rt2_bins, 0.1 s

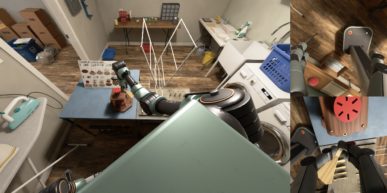R 613 -216 1055, 2 2 -100, 71 -71 0, 1, tips 0 -10 145, 12 6 146, -12 10 147. L 225 256 1011, 0 4 -100, -3 -100 -4, 126, tips 0 75 145, 12 -74 147, -12 -74 147. Base. Camera 110 -44 1684, 45 -35 -82, -61 -79 0

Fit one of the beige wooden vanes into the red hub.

0 140 138 133 124 124 108 255 128 128 128 128 128 128 128 128 128 128 128 128 128 128 128 0 128 128 128 128 128 128 128 128 128 128 128 128
